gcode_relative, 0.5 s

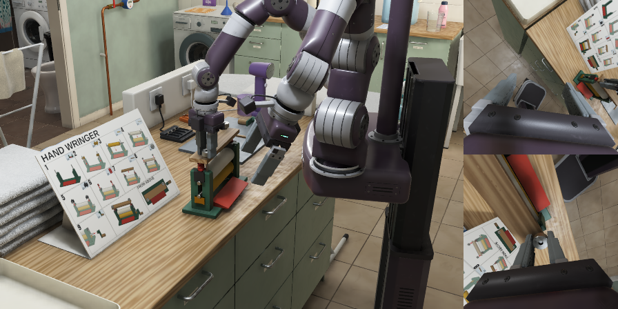R 424 -14 204, 0 -1 -100, -87 49 0, 28. L 232 369 359, 44 -8 -89, 36 -90 26, 94. Base. Camera 80 1403 836, 17 -90 -40, -98 -19 0

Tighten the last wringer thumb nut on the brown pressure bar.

T1 G91 G1 X-0.1 Y-0.3 Z-0.7 A-0.1 B0.0 C-17.7 S0.2
